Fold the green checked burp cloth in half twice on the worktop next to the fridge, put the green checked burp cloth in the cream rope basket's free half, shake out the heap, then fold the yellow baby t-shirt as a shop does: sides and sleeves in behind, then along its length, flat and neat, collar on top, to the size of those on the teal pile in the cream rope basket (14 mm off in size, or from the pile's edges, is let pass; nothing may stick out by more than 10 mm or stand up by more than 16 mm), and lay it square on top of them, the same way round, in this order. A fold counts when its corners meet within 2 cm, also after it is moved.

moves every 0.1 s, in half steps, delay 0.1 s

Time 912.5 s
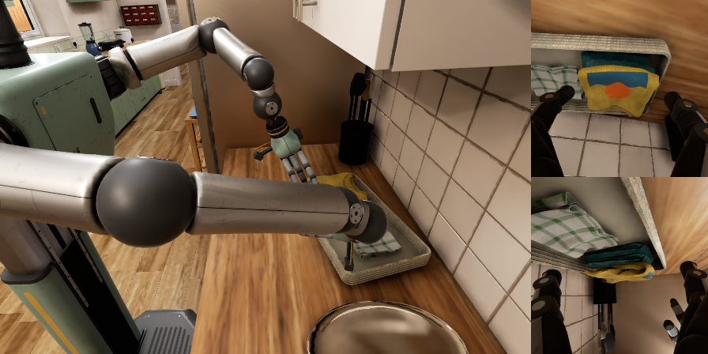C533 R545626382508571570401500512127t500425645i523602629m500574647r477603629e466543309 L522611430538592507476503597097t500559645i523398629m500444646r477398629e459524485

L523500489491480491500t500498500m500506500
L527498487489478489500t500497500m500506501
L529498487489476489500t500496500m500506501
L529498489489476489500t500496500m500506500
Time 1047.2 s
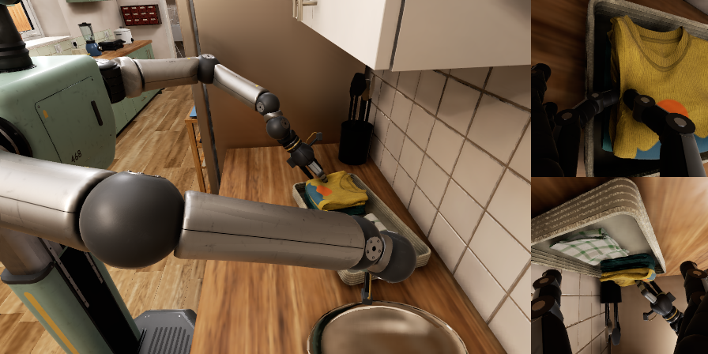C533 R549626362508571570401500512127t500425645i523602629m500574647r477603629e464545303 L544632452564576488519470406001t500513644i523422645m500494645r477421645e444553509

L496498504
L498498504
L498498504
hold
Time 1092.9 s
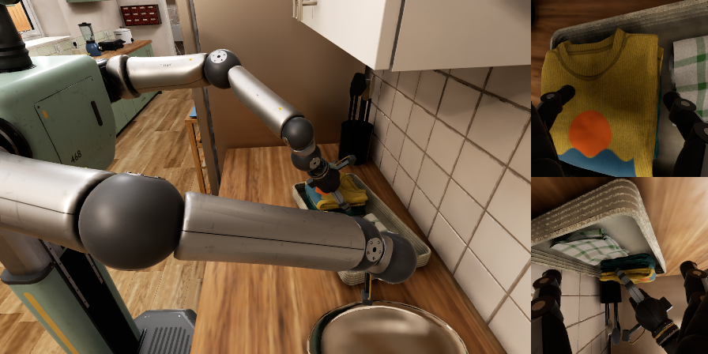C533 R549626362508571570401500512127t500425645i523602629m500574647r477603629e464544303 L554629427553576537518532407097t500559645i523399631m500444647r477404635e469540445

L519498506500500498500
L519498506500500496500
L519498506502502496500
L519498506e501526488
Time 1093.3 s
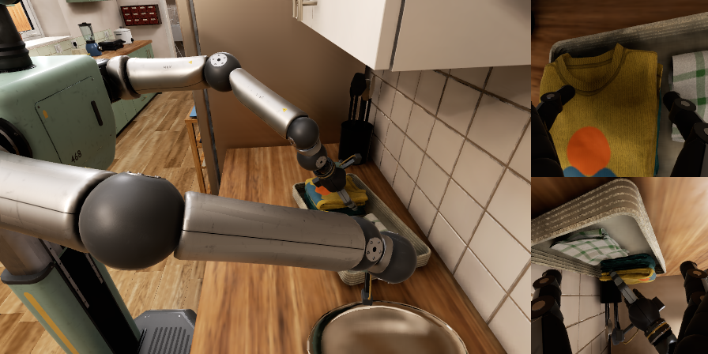C533 R549627362508571570401500512127t500425645i523602629m500574647r477603629e464544303 L559629428555575537519532407097t500559645i523399631m500444647r477404635e469541444

L519498506500502498500e501526492
L519498508500500496500e501524488
L517500506
L509498505
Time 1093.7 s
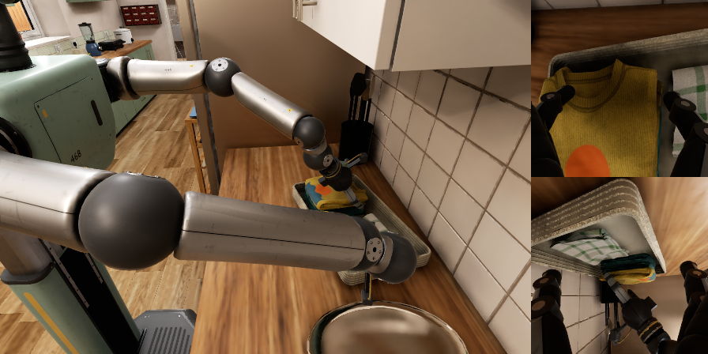C533 R549627362508571570401500512127t500425645i523602629m500574647r477603629e464545303 L564629429557574537519532407097t500559645i523399631m500444647r477404635e469545443

L501496510
L495498511
L493498511
L495498509
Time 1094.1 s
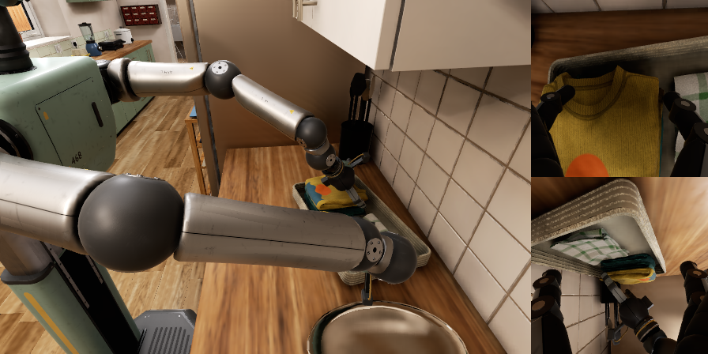C533 R549626362508571570401500512127t500425645i523602629m500574647r477603629e464545303 L566629430557573537519532407097t500559645i523399631m500444647r477404635e469546442

L495498509
L495498509
L495500509
L495500509
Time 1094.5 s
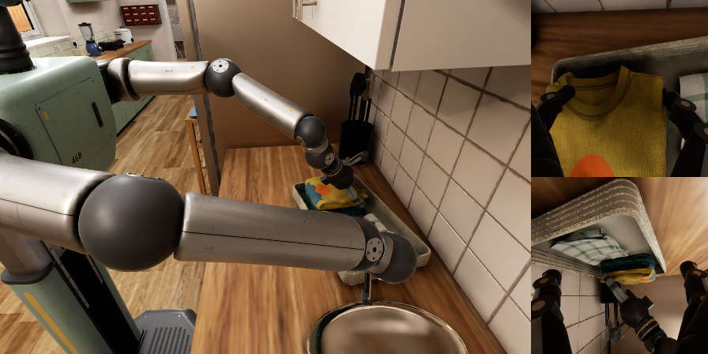C533 R549627362508571570401500512127t500425645i523602629m500574647r477603629e464545303 L565629431557573537519532407097t500559645i523399631m500444647r477404635e469545444

L495500509
hold
hold
hold
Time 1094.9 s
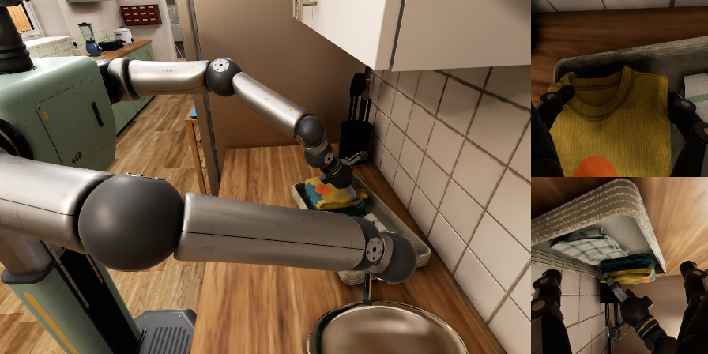C533 R549627362508571570401500512127t500425645i523602629m500574647r477603629e464545303 L565629433557573537519532407097t500559645i523399631m500444647r477404635e469545445

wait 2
L496496498
L497496494500502498500
L499494490
L497496490
L497496490
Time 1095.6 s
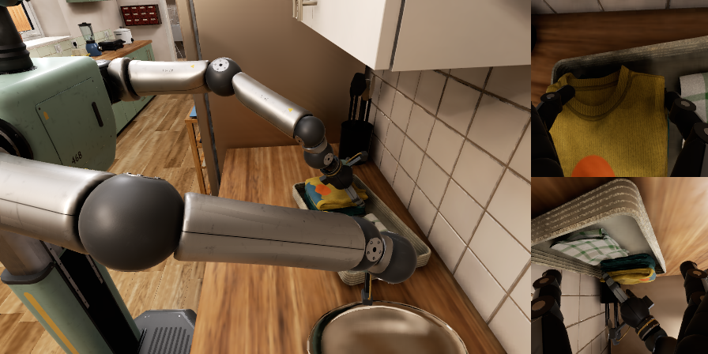C533 R549626362508571570401500512127t500425645i523602629m500574647r477603629e464545303 L566629431558573536518532407097t500559645i523399631m500444647r477404635e469545445

L497496492
L498488496496500500500
L498482500494498501500
L496478504494498501500
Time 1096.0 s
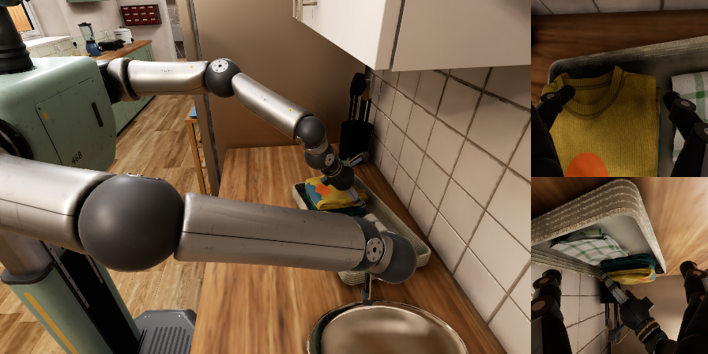C533 R549627362508571570401500512127t500425645i523602629m500574647r477603629e464545303 L566628429558573535518531407097t500559645i523399631m500444647r477404635e469544444

L496480502494500503500
L498478502492500503500
L496480502492498501500
L496480504494498501500
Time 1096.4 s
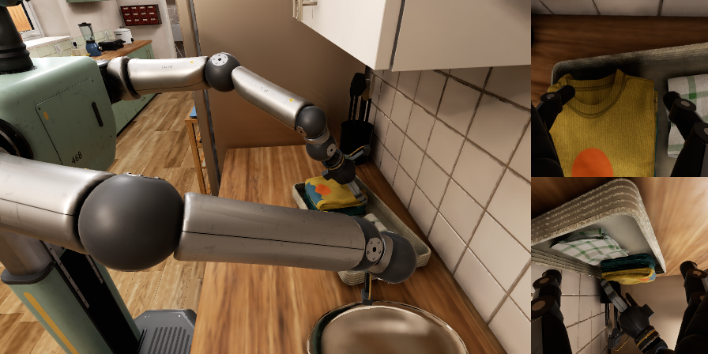C533 R549626362508571570401500512127t500425645i523602629m500574647r477603629e464545303 L566624429556576532518526405097t500559645i523399631m500444647r477404635e469541446

L496480504492500501500
L495488511492500501500
L492496519492500503500
L492500523490500503500
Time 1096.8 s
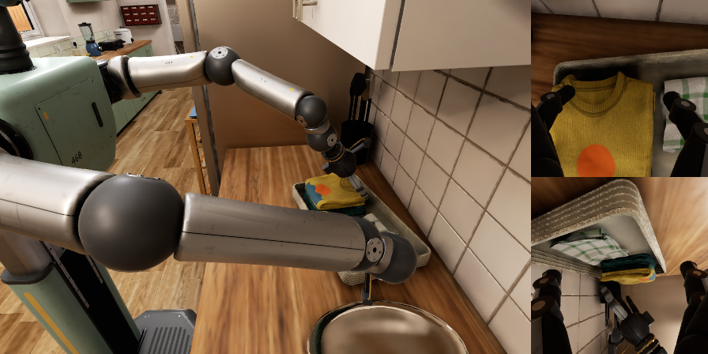C533 R549626362508571570401500512127t500425645i523602629m500574647r477603629e464545303 L566620430556578528519521404097t500559645i523399631m500444647r477404635e469538450

L494498521490500501500
L492498521490500501500
L492498521490500501500
L492498521490500501500
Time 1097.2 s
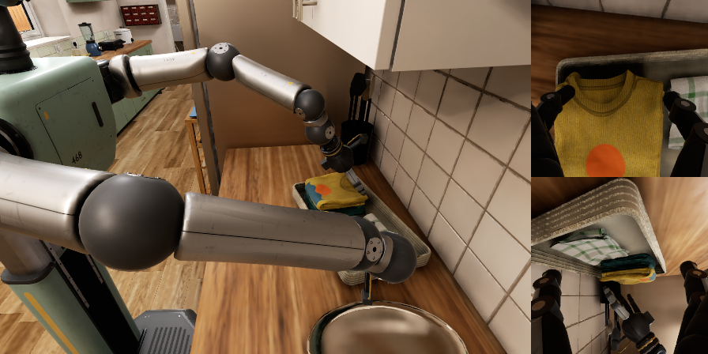C533 R549627362508571570401500512127t500425645i523602629m500574647r477603629e464545303 L565621434555581523519515403097t500559645i523399631m500444647r477404635e468537458

L492498519490500501500
L492498519490498501500
L492500521492498501500
L492500521492500501500
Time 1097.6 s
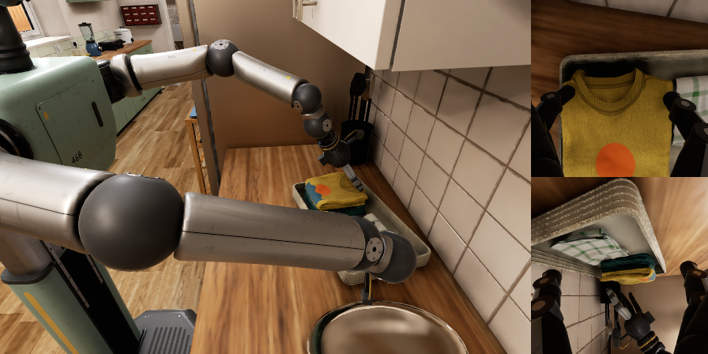C533 R549626362508571570401500512127t500425645i523602629m500574647r477603629e464545303 L564621438554582517519508402097t500559645i523399631m500444647r477404635e467537466

L494498521490500501500
L494498521490500501500
L492500519490500501500
L492500519490500501500
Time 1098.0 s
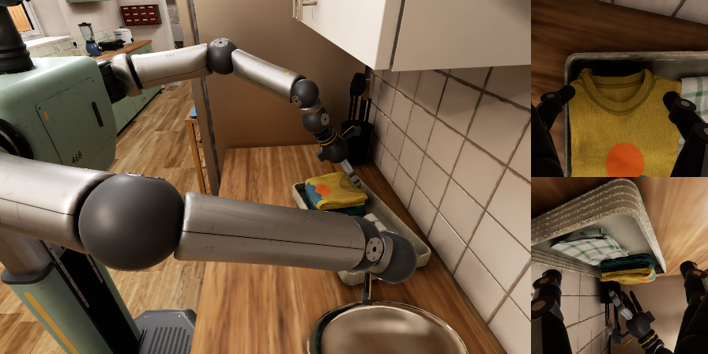C533 R549626362508571570401500512127t500425645i523602629m500574647r477603629e464545303 L563621442553584512519502402097t500559645i523399631m500444647r477404635e465536473

L492498521490500501500
L494498521490500501500
L492498521492500501500
L492500519492500501500
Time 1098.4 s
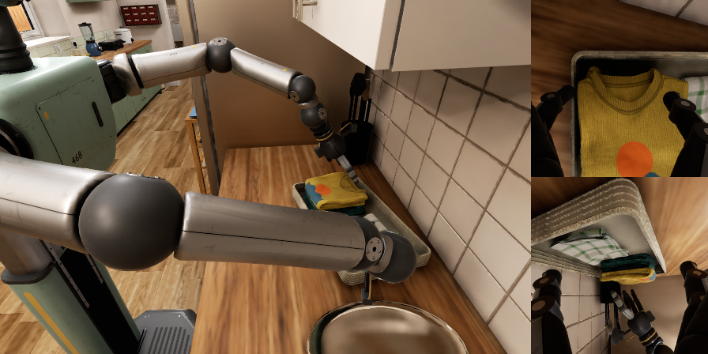C533 R549626362508571570401500512127t500425645i523602629m500574647r477603629e464545303 L562621446552585506519494402097t500559645i523399631m500444647r477404635e463537479

L494500517490500501500
L495504513492500501500
L496508504492500499500
L496508500494500499500
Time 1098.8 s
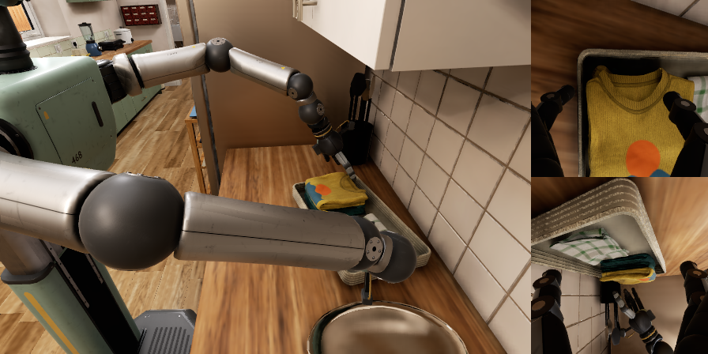C533 R549626362508571570401500512127t500425645i523602629m500574647r477603629e464545303 L561622450552586500519489403097t500559645i523399631m500444647r477404635e461538484

L496508500494500499500
L496510500494500497500
L496510500492500497500
L496510500492500499500
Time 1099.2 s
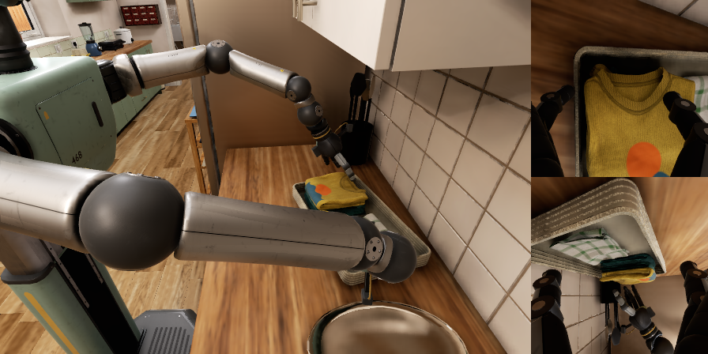C533 R549626362508571570401500512127t500425645i523602629m500574647r477603629e464545303 L561624450553585496519484403097t500559645i523399631m500444647r477404635e460540487

L498508500494500499500
L496510502494500499500
L496508500494500497500
L498506498
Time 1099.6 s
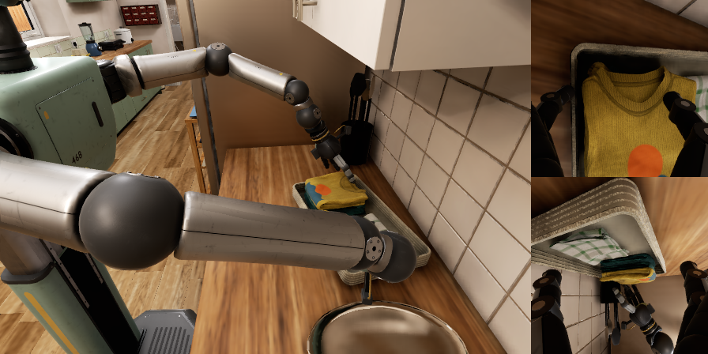C533 R549626362508571570401500512127t500425645i523602629m500574647r477603629e464545303 L561626450554584492519478404097t500559645i523399631m500444647r477404635e459542490

L499500494
L499498492
L497498492
L497498494
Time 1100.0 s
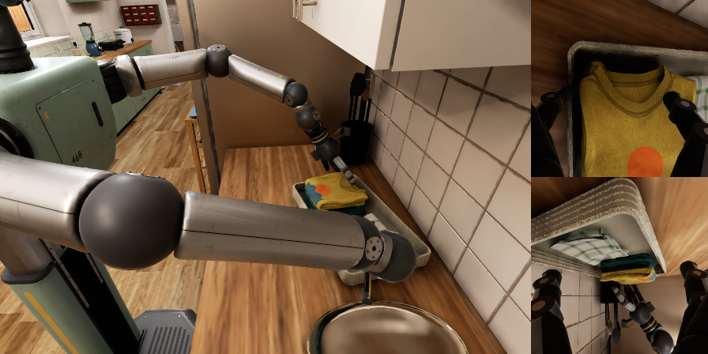C533 R549626362508571570401500512127t500425645i523602629m500574647r477603629e464545303 L561628450555583490519477405097t500559645i523399631m500444647r477404635e459543490

L499498494
L499498494
L497498494
L497498494
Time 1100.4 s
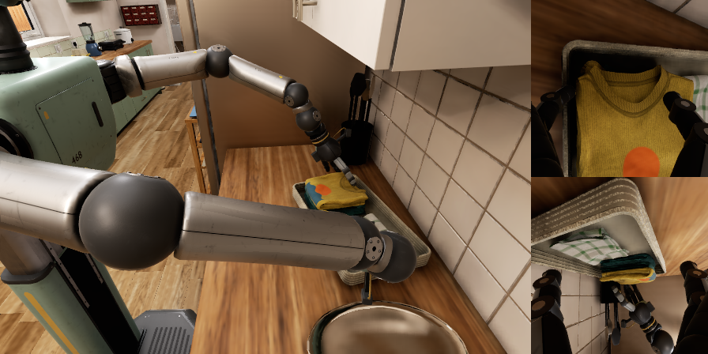C533 R549626362508571570401500512127t500425645i523602629m500574647r477603629e464545303 L562628448555583490519477405097t500559645i523399631m500444647r477404635e459543489

L499498494
hold
hold
hold
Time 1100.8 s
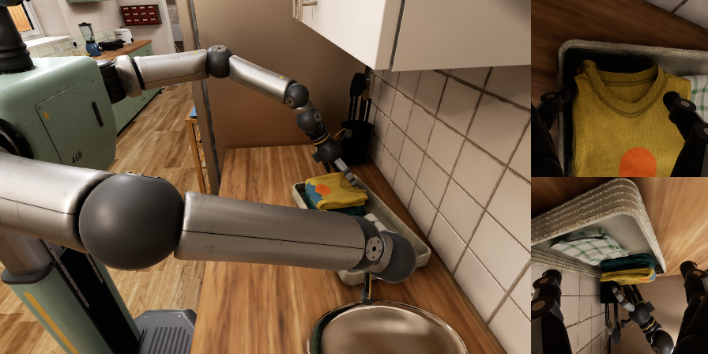C533 R549626362508571570401500512127t500425645i523602629m500574647r477603629e464545303 L562628447555583490519477405097t500559645i523399631m500444647r477404635e460543488

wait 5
L496498504498500500500
L495496509498502500500
L495498511498502500500
L495498509498502500500
L495498509498502500500
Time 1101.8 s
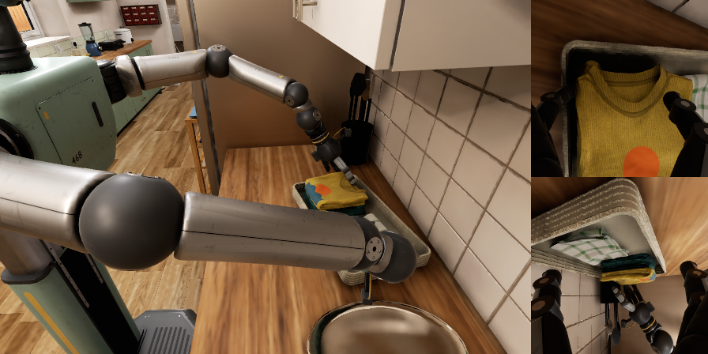C533 R549626362508571570401500512127t500425645i523602629m500574647r477603629e464545303 L562628449554583489518476405097t500559645i523399631m500444647r477404635e459543490

L497496508498504500500
L501496508498506500500
L507498505500506502500
L508500503500508504500
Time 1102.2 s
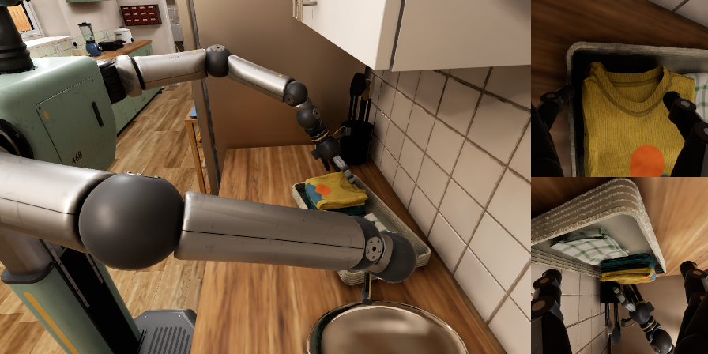C533 R549626362508571570401500512127t500425645i523602629m500574647r477603629e464545303 L562627450554583486516474405097t500559645i523399631m500444647r477404635e458543491

L508500501500508504500
L508500503500508502500
L508498503500510502500
L508498503500510502500
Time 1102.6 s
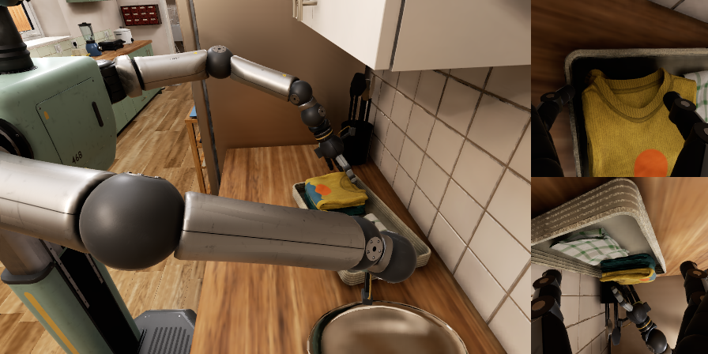C533 R549627362508571570401500512127t500425645i523602629m500574647r477603629e464545303 L564628451551584483510475404097t500559645i523399631m500444647r477404635e460544488

L508498501498508502500
L506500501498508502500
L506498499500506502500
L506498495502506500500
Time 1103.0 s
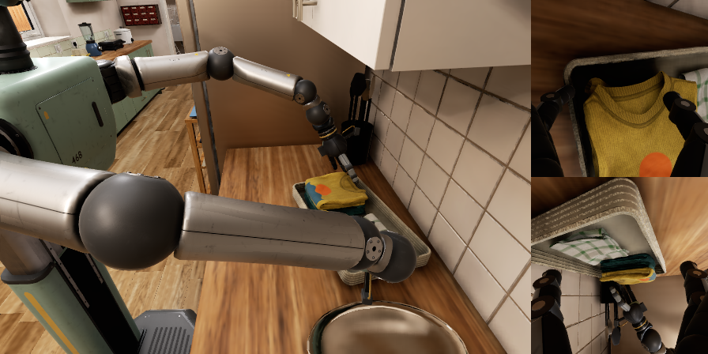C533 R549626362508571570401500512127t500425645i523602629m500574647r477603629e464545303 L567628452548585479504474403097t500559645i523399631m500444647r477404635e461544485

L505498493502506500500
L505500493500506500500
L505500493500506500500
L503500494500506500500
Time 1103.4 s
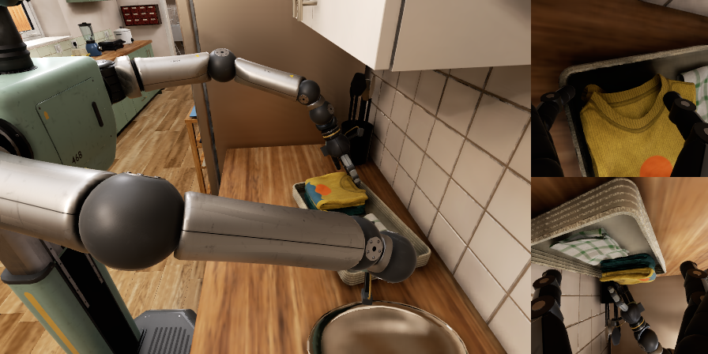C533 R549626362508571570401500512127t500425645i523602629m500574647r477603629e464545303 L569628450547586478500475403097t500559645i523399631m500444647r477404635e463545482

L505498493500506500500
L503498494500504500500
L497498494
L493500493
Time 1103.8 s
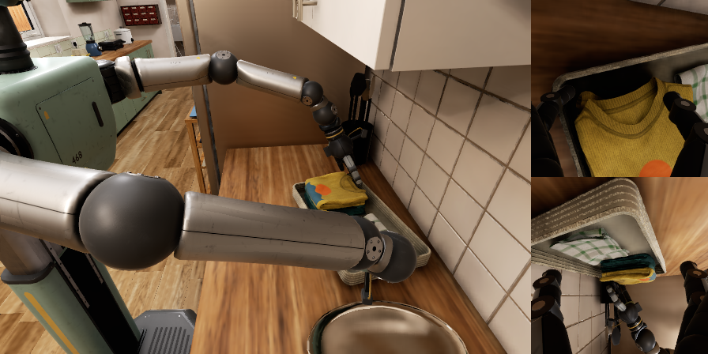C533 R549626362508571570401500512127t500425645i523602629m500574647r477603629e464545303 L570629449545586476496475403097t500559645i523399631m500444647r477404635e464546478

L491500493
L491500495
L491498495
L493498495
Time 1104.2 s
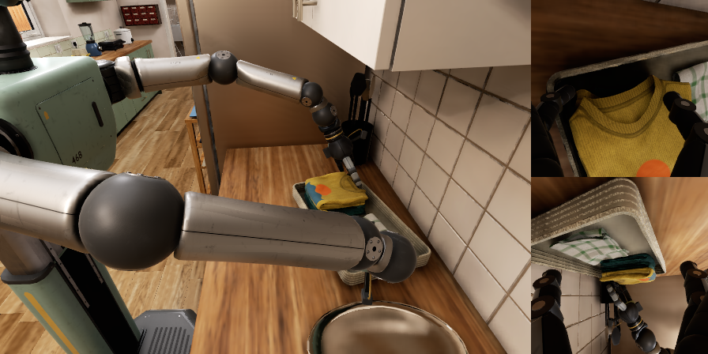C533 R549626362508571570401500512127t500425645i523602629m500574647r477603629e464545303 L570629448545586476496475403097t500559645i523399631m500444647r477404635e464546479

L493498495
L491498495
L492498497
L494498497
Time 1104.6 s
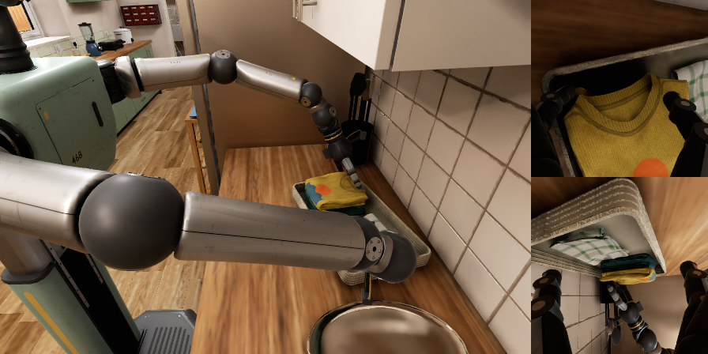C533 R549626362508571570401500512127t500425645i523602629m500574647r477603629e464545303 L569629446545586476496475403097t500559645i523399631m500444647r477404635e464545479

hold
hold
hold
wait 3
L500496502502498498500
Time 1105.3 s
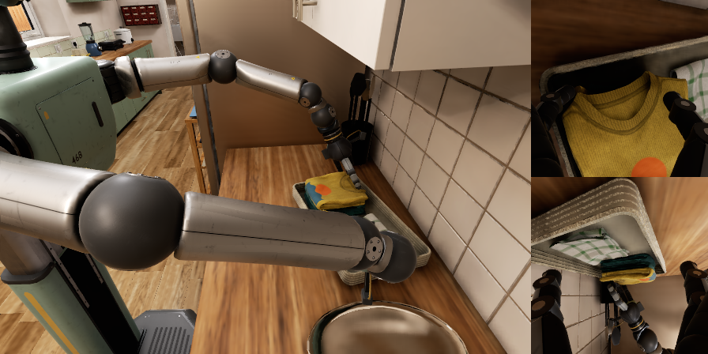C533 R549626362508571570401500512127t500425645i523602629m500574647r477603629e464545303 L568629446545586476496475403097t500559645i523399631m500444647r477404635e463545480

L504496504504494498500
L507498505504494498500
L507498505504494496500
L505498506504492496500
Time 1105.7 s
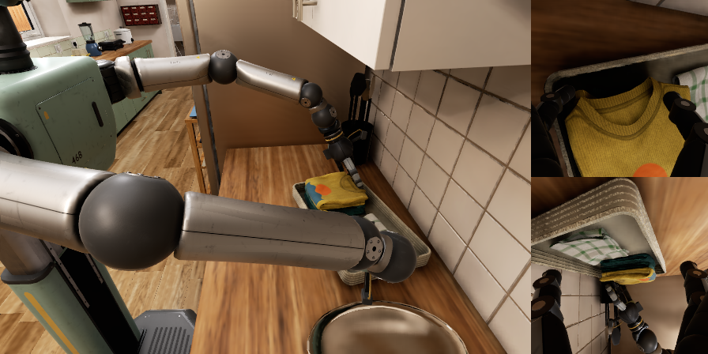C533 R549626362508571570401500512127t500425645i523602629m500574647r477603629e464545303 L570629447548586479499477403097t500559645i523399631m500444647r477404635e464545478

L504496504504492498500
L504498500504490498500
L505498493504486496500
L505498493504486496500
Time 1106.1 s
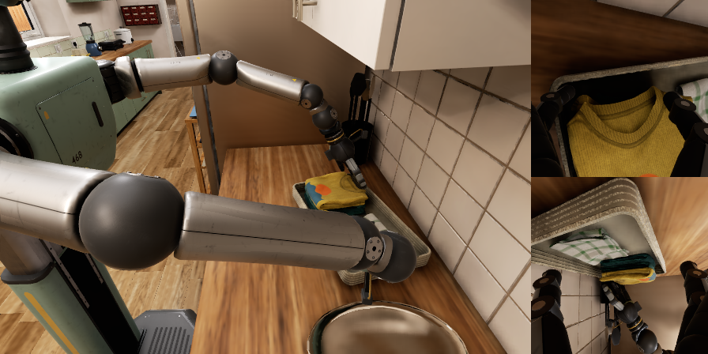C533 R549626362508571570401500512127t500425645i523602629m500574647r477603629e464545303 L572629448551585485505480402097t500559645i523399631m500444647r477404635e464546477

L505498493504486498500
L506500495504486498500
L505500493502486498500
L506500495502486498500
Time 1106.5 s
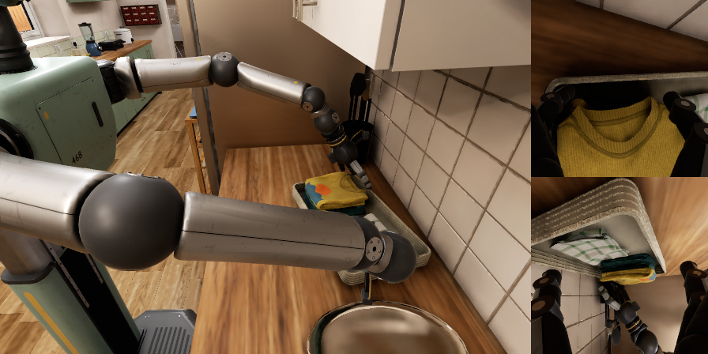C533 R549626362508571570401500512127t500425645i523602629m500574647r477603629e464545303 L574629446554584493515482403097t500559645i523399631m500444647r477404635e465546473

L505498493504486496500
L506498495504486496500
L504498496504486498500
L503502494506490499500
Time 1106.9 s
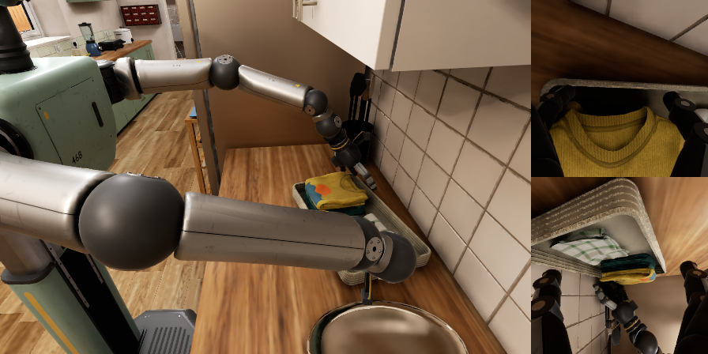C533 R549626362508571570401500512127t500425645i523602629m500574647r477603629e464545303 L576629445556583500525483405097t500559645i523399631m500444647r477404635e467547469

L501502492508494501500
L499504492510496503500
L497504494510496501500
L497504492510496501500
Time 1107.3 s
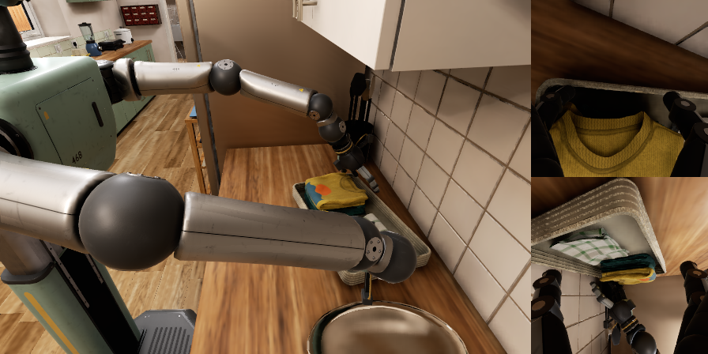C533 R549626362508571570401500512127t500425645i523602629m500574647r477603629e464545303 L577630444555583508530489405097t500559645i523399631m500444647r477404635e468549461

L495502494508496501500
L493500495
L490498499502498500500
L488498501
